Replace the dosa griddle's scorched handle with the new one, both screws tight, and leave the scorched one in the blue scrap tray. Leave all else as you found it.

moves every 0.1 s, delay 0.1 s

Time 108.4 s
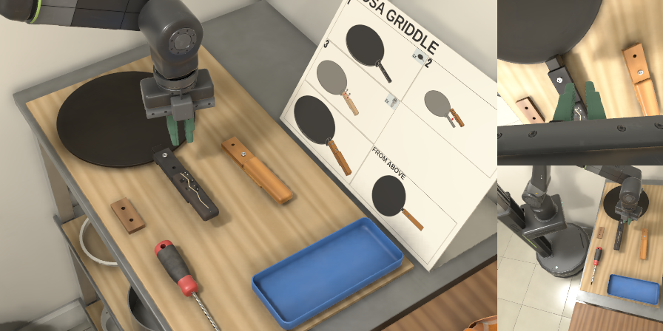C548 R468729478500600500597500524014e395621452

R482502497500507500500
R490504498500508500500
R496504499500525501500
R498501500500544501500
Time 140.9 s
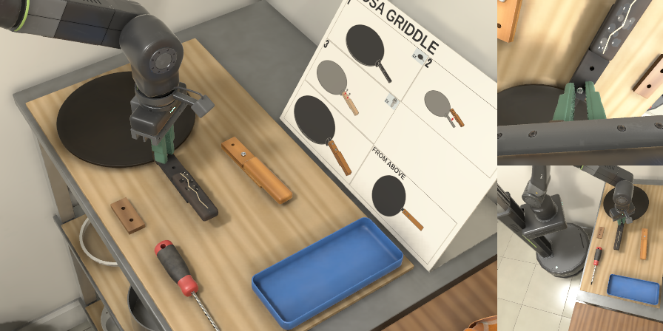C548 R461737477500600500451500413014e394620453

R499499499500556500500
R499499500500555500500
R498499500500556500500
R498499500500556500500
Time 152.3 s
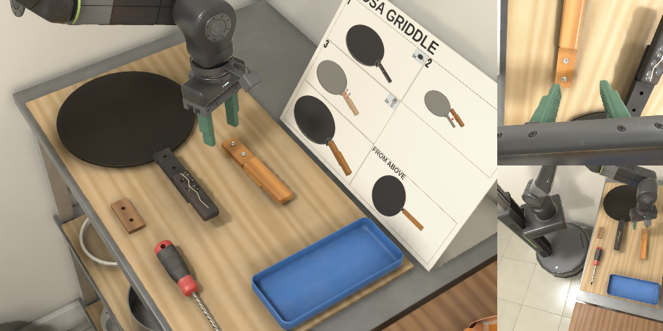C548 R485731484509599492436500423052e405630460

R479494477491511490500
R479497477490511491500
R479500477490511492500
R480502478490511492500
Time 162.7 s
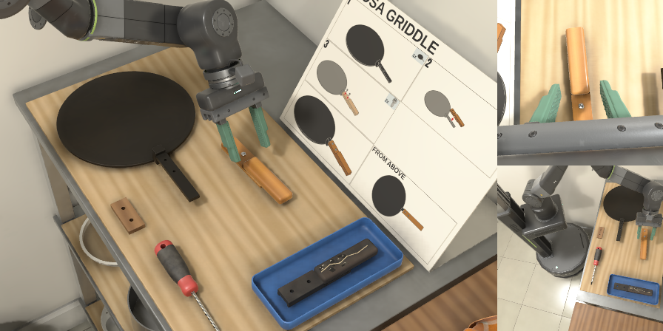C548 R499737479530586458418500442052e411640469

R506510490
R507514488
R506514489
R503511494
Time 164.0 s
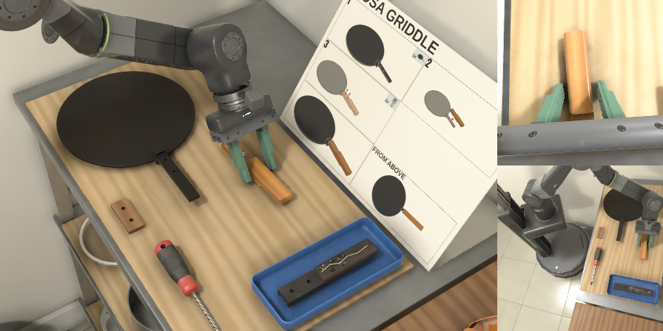C548 R503745474530586458418500442033e415644468

hold
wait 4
R499492500
R497486499
R492480497
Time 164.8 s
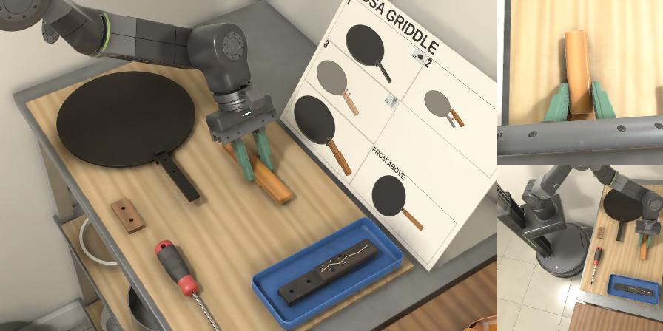C548 R503744474529586458418500442029e415643468

R484479493500501500500
R471483488500502500500
R460489483500503500500
R460494483500503500500
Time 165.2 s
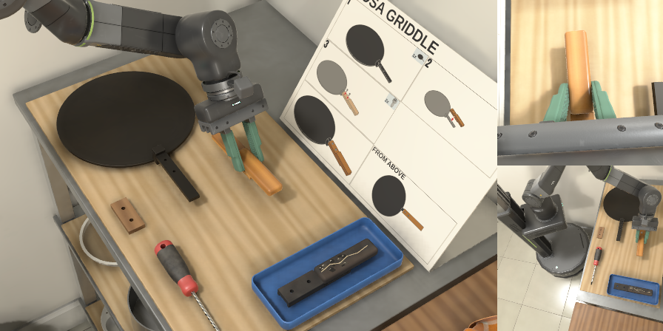C548 R496737471529586458418500443029e409636465

R467497487
R476499491500502500500
R483498493
R490499496
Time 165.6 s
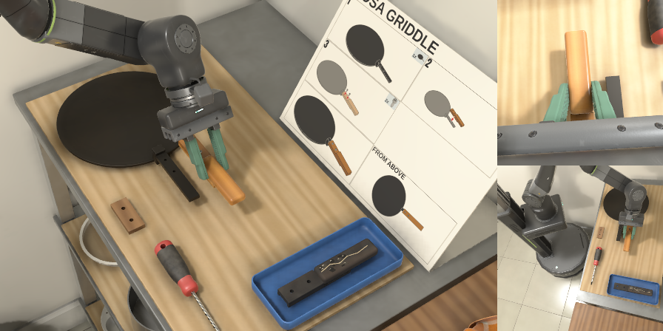C548 R483735465528586457416500446029e401628461

R496498498
hold
hold
R492500495
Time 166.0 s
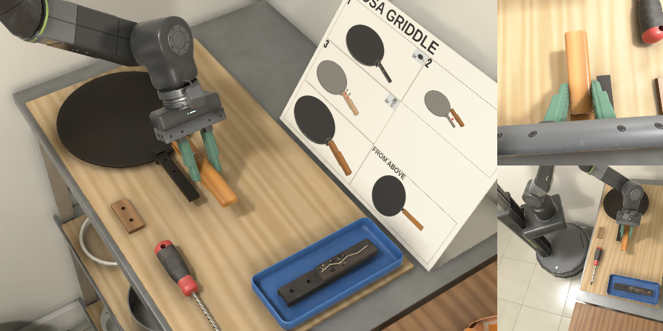C548 R481735464528586457416500446029e400627460

R485500491
R482500490500500500500
R483501491
R488503494
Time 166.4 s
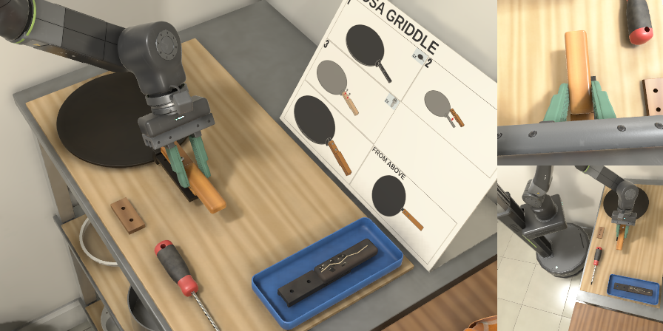C548 R475736461528586457416500446029e397624459

R493505496
R496504498
R498502499
R500500500
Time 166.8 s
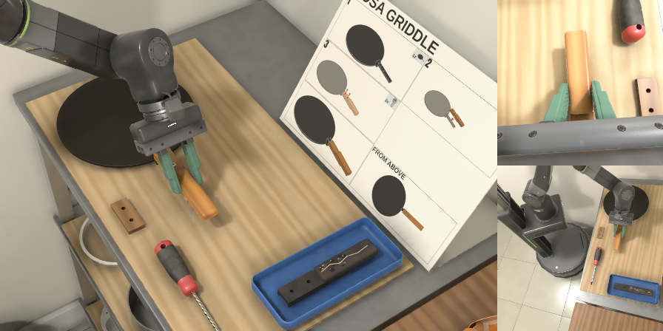C548 R473737459528586457416500446029e396624458

R501501500
hold
R500500500
R499500499
R498501499
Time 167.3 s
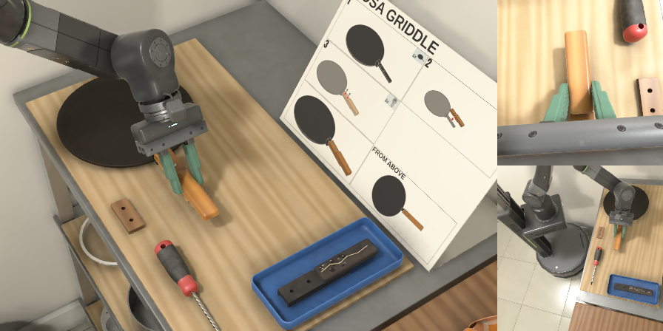C548 R473738460527586457416500446029e397624458

R499501499
R499501499
R498500501
R497500502
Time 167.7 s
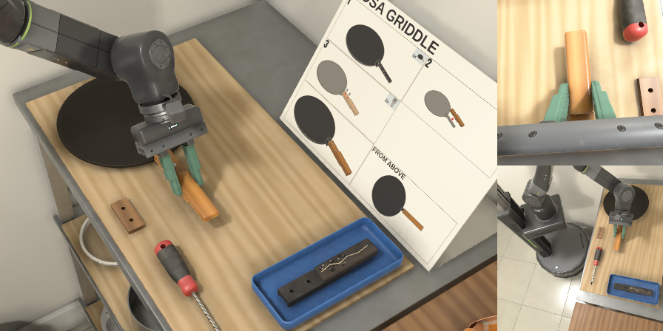C548 R473739460527586457416500446029e397624459

R498500502
hold
hold
R498500501500500500513
hold
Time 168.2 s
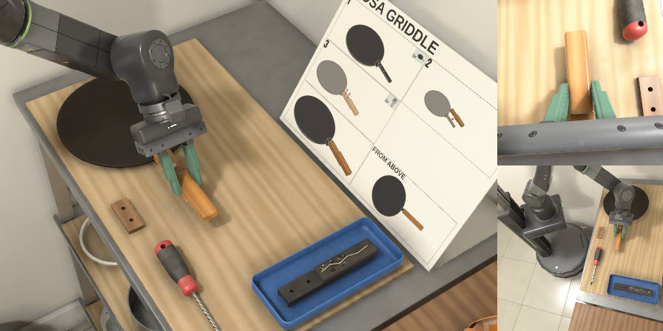C548 R473739460527586457416500446029e397624459

hold
hold
R499495500501497500500
R499487501504493502500
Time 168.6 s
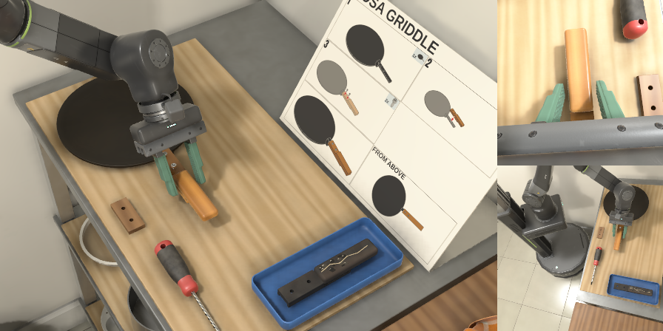C548 R472739460527586457416500446042e397624459

R498482504507490505500
R495482508509488507500
R492487512510487508471
R490490515511487509500
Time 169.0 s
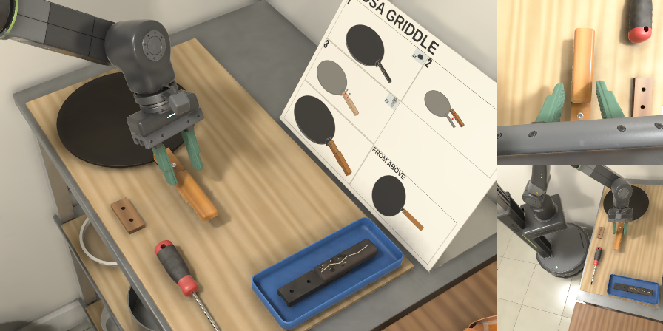C548 R471732463526592470425500434042e392620454

R489493518510487510500
R488494519510487511500
R487495518509487512500
R487495517509487512500
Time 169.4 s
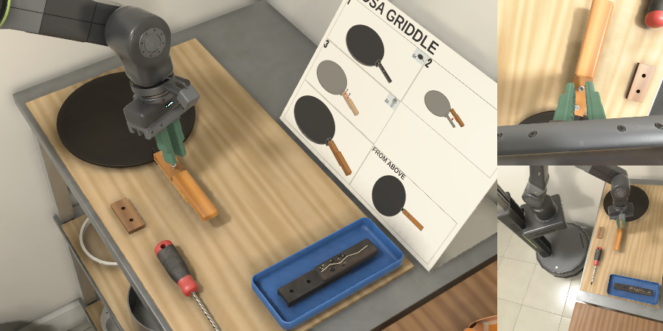C548 R466730471513599490441500419013e389617451

R487497516508489511500
R489500513506491509500
R492501509504494507500
hold
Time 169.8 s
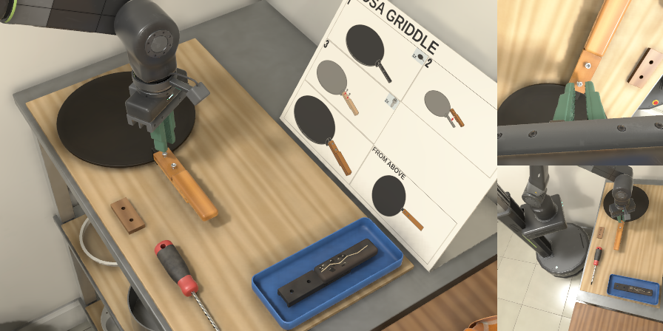C548 R462729477502600499453500412013e389617451

hold
hold
R499500499500490500500
R499501500500483500500
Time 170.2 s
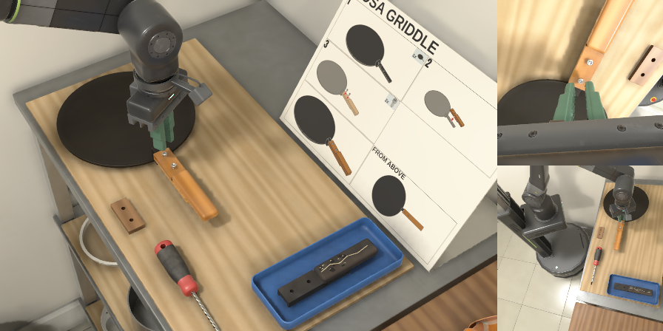C548 R462729477500600500455500411013e390618451

R498505500500487500500
R498509499
R498512499
R498511499
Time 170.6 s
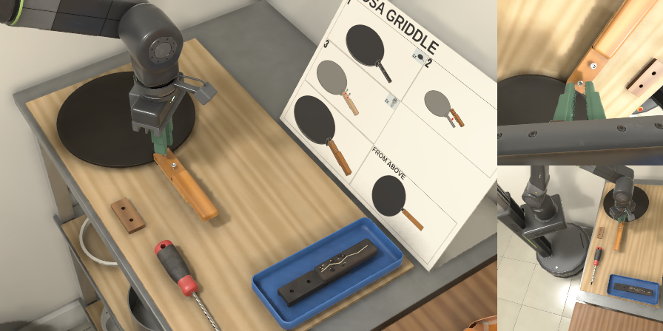C548 R462732477499600500469500405013e391619451

R498509500
R499506500
hold
hold
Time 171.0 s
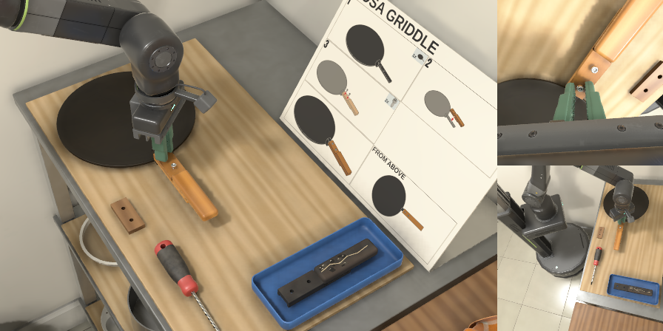C548 R461736477499600500469500405013e393620453

R499499499500500499487
hold
R498499500500500500500
hold
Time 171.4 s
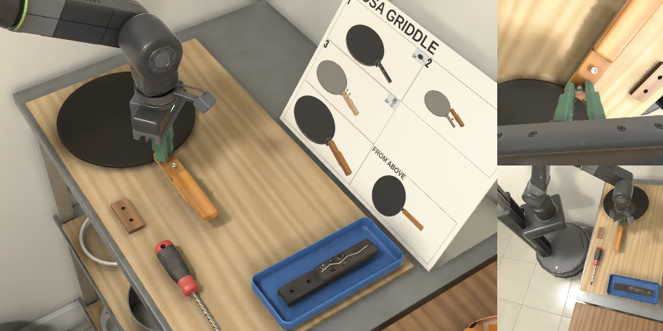C548 R461736477500600500469500405009e393620453

hold
hold
hold
hold
R499500500500504500500
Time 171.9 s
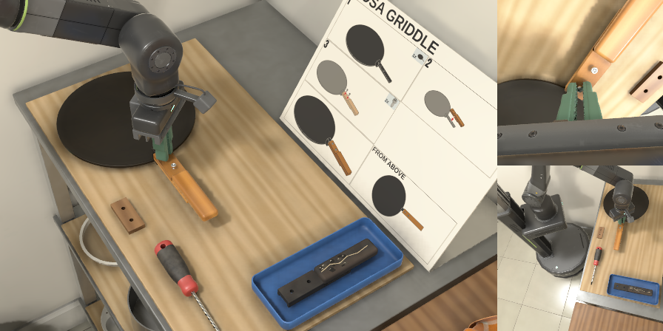C548 R461736477500600500469500405008e393620453

R499500500500523500500
R499500500500544500500
R498500500500554500500
R498500499500556500500
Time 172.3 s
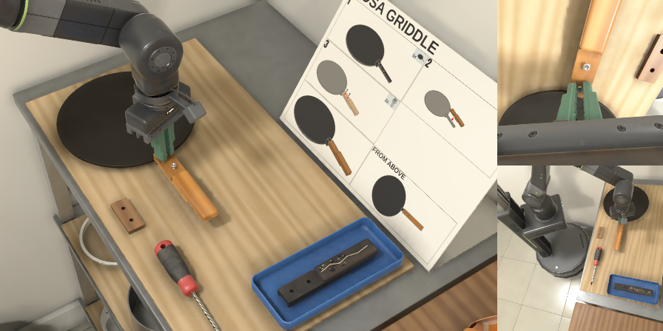C548 R461736477500600500432500427008e393620453

R498500499500556500500
R498500499500556500500
R498500499500557500500
R498500499500557500500
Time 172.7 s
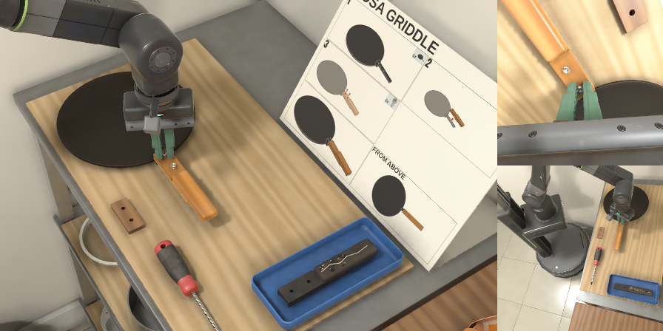C548 R462736477500600500400500500008e393620453

R498500499500556501500
R498500499500552501510
R498500499500534500506
hold
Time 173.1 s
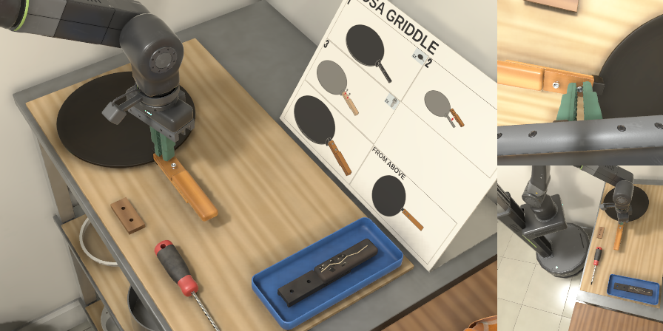C548 R462736477500600500429500570008e393620453

hold
R499499500
R499499500500500500500
R499499500500496500500
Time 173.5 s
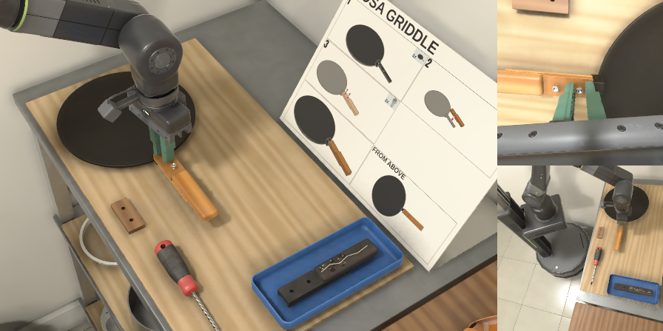C548 R461737477500600500432500573014e393620453

R499499500500477500500
R499499500500457500500
R499499500500446500500
R499499499500444500500
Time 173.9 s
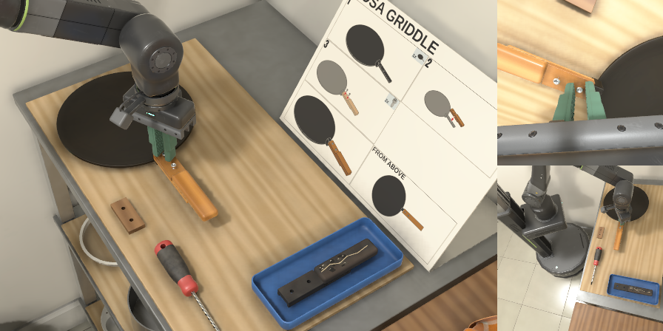C548 R461736477500600500404500529014e393620453

R498499499500444500500
R498499499500444500500
R499499500501444500500
R499499500501444500500
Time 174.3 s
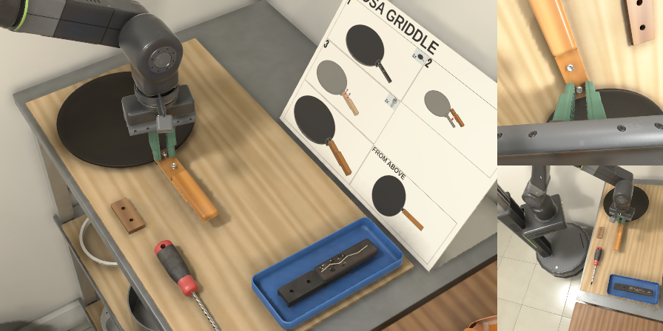C548 R461736477500600500409499459014e393620453

R499499500500444500500
R499499500500444499500
R499500499500444500500
R499499499500444500500
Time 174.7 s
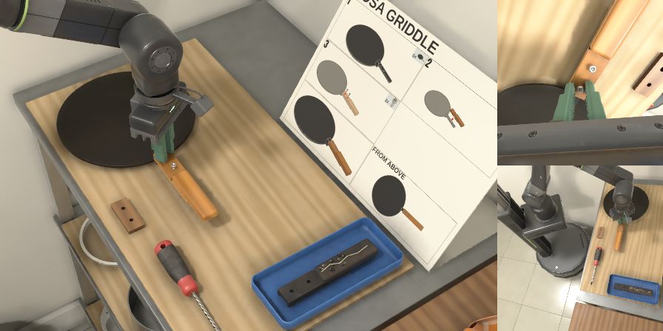C548 R461736477500600500469500405014e393620453

R499499500500444500500
R498499500500444500500
R498499500500444500500
R499499499500444500500
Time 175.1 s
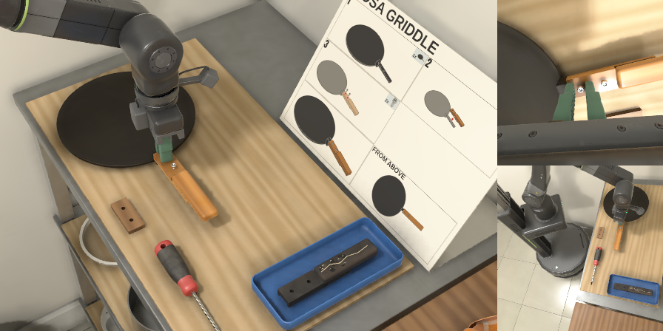C548 R461736477499600500549500413014e393620453

R499499499501444500500
R499500499501444500500
R499499500500444499500
R499499500500444499500
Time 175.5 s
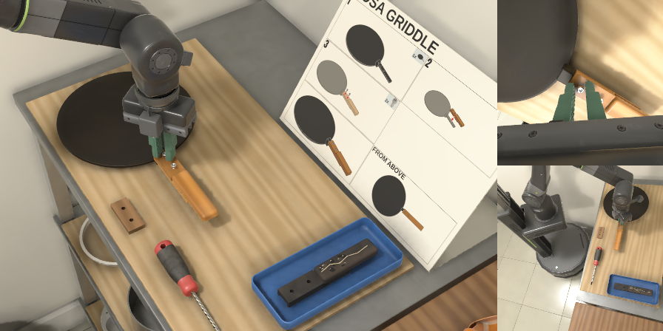C548 R461737477499600500597501476014e393620453

R499499500500444499500
R499499499500444500500
R498499500500444500500
R499499500500444500500
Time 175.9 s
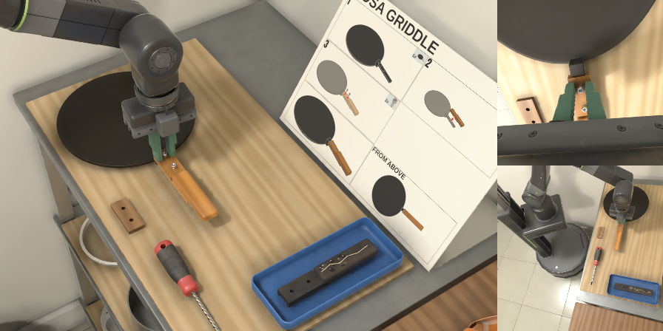C548 R461736477499600500577500564014e393620453

R499499500500444500500
R499499499500444500500
R499500499501444499500
R499499499501447499500
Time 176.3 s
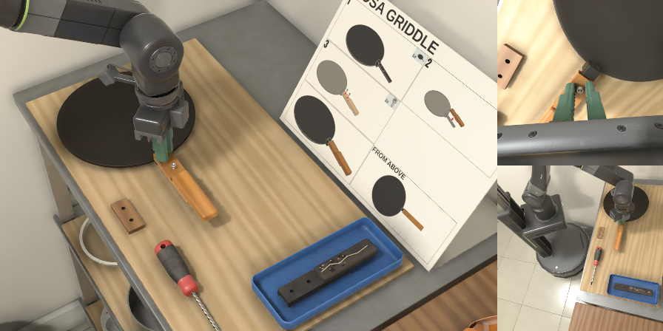C548 R461737477500600500506500600014e393620453

R498499500500459500500
R499499500500474500500
R499499500500487500500
hold
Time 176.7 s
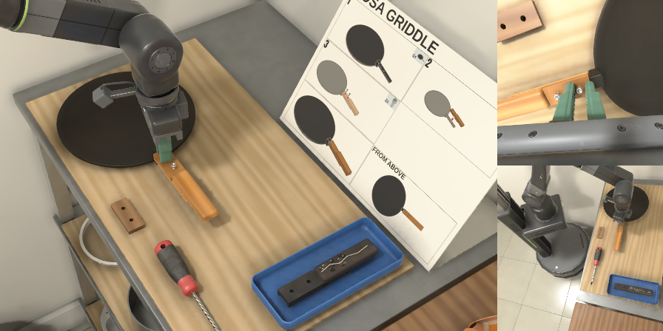C548 R461737477500600500464500593014e393620453

hold
R499500500500501500486
hold
hold
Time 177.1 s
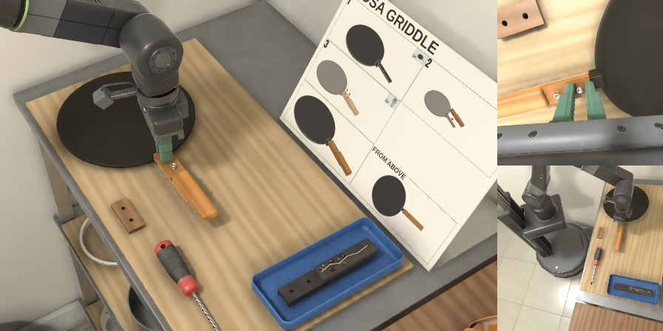C548 R461737477499600500463500593013e393620453

hold
hold
hold
R498499500500522500500
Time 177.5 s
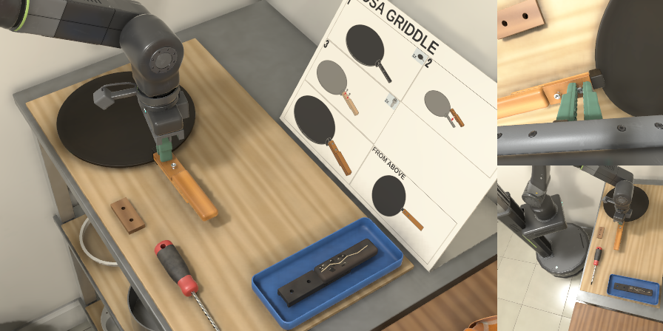C548 R461737477499600500463500593008e393620453

R498499500500545500500
R498499500500555500500
R498499500500556500500
R498499499500556500500
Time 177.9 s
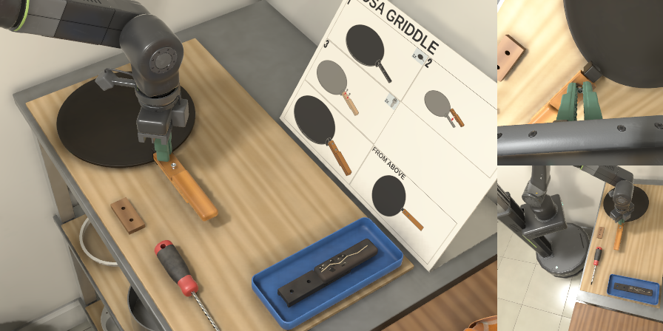C548 R461737477500600500525500597008e393620453

R498499499500556500500
R498499499500556500500
R498499499500556500500
R498499499500556500500
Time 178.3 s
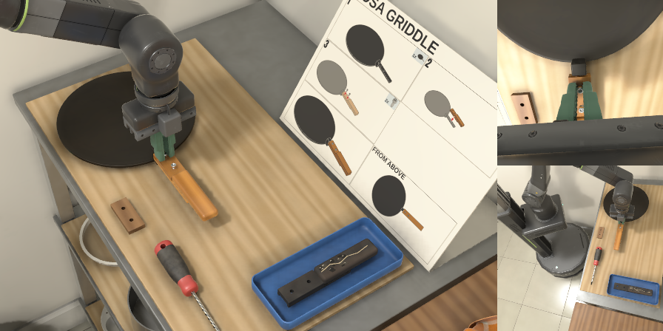C548 R462737477500600500592500539008e393620453

R498498499500556501500
R498498499500556501500
R498498500500556501500
R498498500500556500500
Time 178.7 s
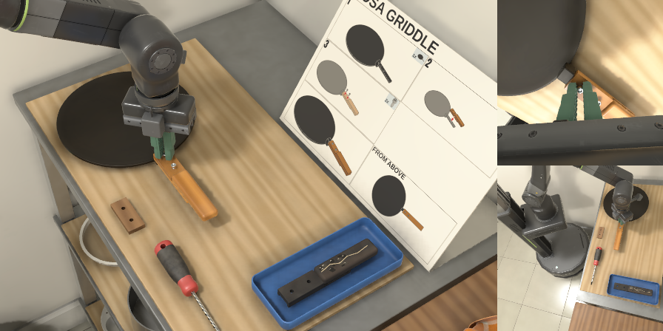C548 R462737477500600500595500468008e393620453

R498498500500556500500
R498498499500556501500
R498498499500556501500
R498498499500556501500
